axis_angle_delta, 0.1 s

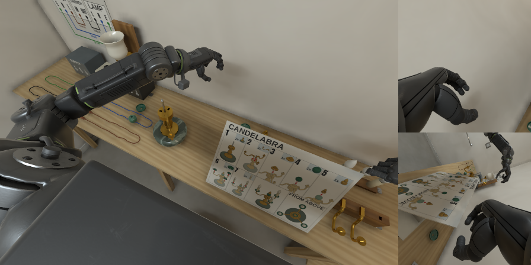R 459 -339 1087, 42 7 -90, -2 100 7, 13, tips 14 21 91, 14 58 91, 6 36 62, -9 34 56, -18 33 50. L 549 185 1182, 43 -31 -85, -76 39 -53, 36, tips 13 -15 104, 20 -64 105, 5 -63 105, -8 -34 55, -18 -33 50. Base. Head 26 57. Camera 116 29 1540, 49 24 -84, 43 -90 0

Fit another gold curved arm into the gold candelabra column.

right position: -2.7 -3.2 -5.6; rotation: -0.86 0.40 -0.32 0.4; gripper: 1.3; thumb: 0.0 0.0 0.0; index: 0.0 0.1 0.1; middle: 0.0 0.0 0.0; ring: 0.0 0.0 0.0; little: 0.1 0.0 0.0
left position: 0.0 0.0 0.0; rotation: -0.86 0.39 0.32 0.1; gripper: 3.6; thumb: 0.0 0.1 0.0; index: 0.0 -0.1 0.0; middle: 0.0 0.0 0.0; ring: 0.0 0.0 0.0; little: -0.1 0.0 -0.1
base: 0.0 0.0 0.0
